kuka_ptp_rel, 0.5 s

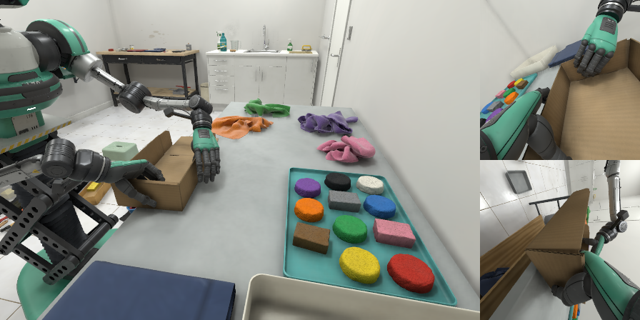R joints 25 38 -22 105 61 -54 -81, 563 -161 847, 68 -3 -73, 1 100 -2, 8, tips 16 34 124, 21 57 124, 5 58 125, -12 58 122, -27 56 109. L joints 57 9 -34 57 69 -65 -40, 620 -5 839, -6 -25 -97, -51 84 -19, 96, tips 16 28 114, 21 -120 115, 4 -120 117, -12 -121 113, -28 -116 93. Torso joints 242. Base. Camera 879 -609 1228, -18 86 -47, 98 21 0

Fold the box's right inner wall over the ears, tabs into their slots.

R: PTP_REL {A1 0.37, A2 -0.09, A3 1.74, A4 -5.36, A5 13.90, A6 0.60, A7 -15.02}
R: GRIP(0.3)
R: SET_thumb({thumb_x -0.1, thumb_y 3.4, thumb_z -0.5})
R: SET_index({index_x 0.1, index_y -2.8, index_z -0.8})
R: SET_middle({middle_x 0.0, middle_y -1.3, middle_z -1.0})
R: SET_ring({ring_x 0.0, ring_y -0.7, ring_z -1.0})
L: PTP_REL {A1 0.20, A2 -0.20, A3 -0.04, A4 -0.45, A5 -0.02, A6 0.05, A7 -0.12}
L: SET_thumb({thumb_x -1.0, thumb_y -0.2, thumb_z 0.0})
